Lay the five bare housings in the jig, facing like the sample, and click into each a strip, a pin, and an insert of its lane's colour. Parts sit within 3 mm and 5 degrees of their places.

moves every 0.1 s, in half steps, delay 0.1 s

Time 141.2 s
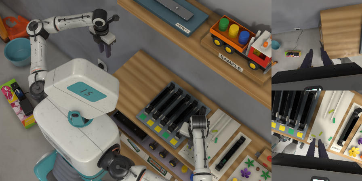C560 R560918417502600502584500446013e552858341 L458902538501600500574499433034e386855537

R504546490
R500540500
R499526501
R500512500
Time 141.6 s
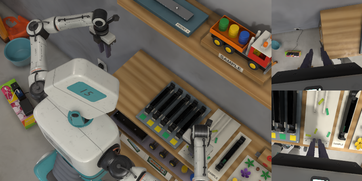C560 R561927413502600503573501432013e550861337 L458902538501600500574499433034e386855537

hold
hold
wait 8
R500504500
R500508500
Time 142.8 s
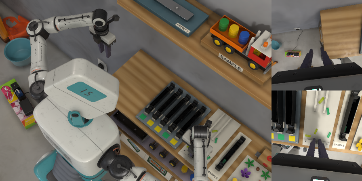C560 R561928413502600503574500432013e550861337 L458902538501600500574499433034e386855537

R500510500
R500508500
R500504500
hold
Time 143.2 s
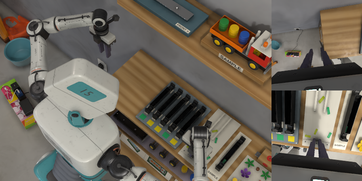C560 R561930413502600503574500432013e550861337 L458902538501600500574499433034e386855537

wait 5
R500500500
R500496500
R501492501
R500490503
hold
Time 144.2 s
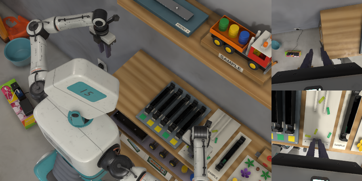C560 R561929413502600503574500432013e550861337 L458902538501600500574499433034e386855537

hold
hold
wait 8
R501500499499506501500
R501500499499510501500
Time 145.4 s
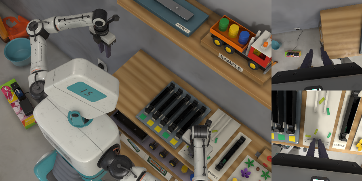C560 R561928414502600503573500432013e551861337 L458902538501600500574499433034e386855537

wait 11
R500500500500500500497
hold
hold
hold
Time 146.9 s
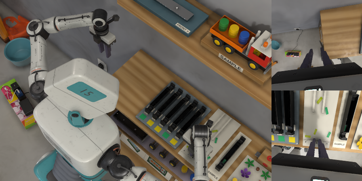C560 R562928413501600502571500429013e551861338 L458902538501600500574499433034e386855537

R500500500500500500497
hold
R500500500500500500497
hold
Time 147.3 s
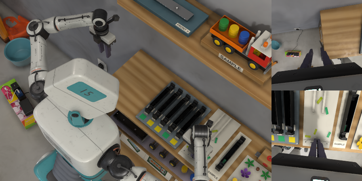C560 R562928413501600502571500429004e551861338 L458902538501600500574499433034e386855537

R500492500
R500476500
R500474500e499488501
R500488500500500500508
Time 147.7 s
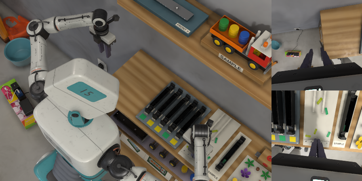C560 R562926413501600502571500429003e551861338 L458902538501600500574499433034e386855537

hold
hold
hold
hold
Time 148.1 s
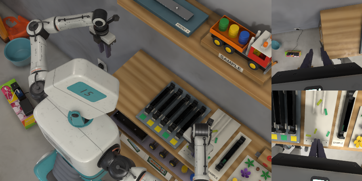C560 R562924413501600502571500429003e551860338 L458902538501600500574499433034e386855537

hold
hold
R500484500
R502468507
R508464538
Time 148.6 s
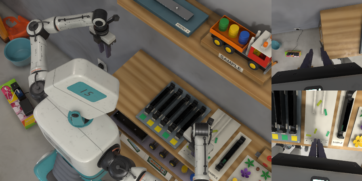C560 R562922414502600502571500429004e551859338 L458902538501600500574499433034e386855537

R515470575
R520484596499498501500
R520496601500496500500
R521500603e523480598
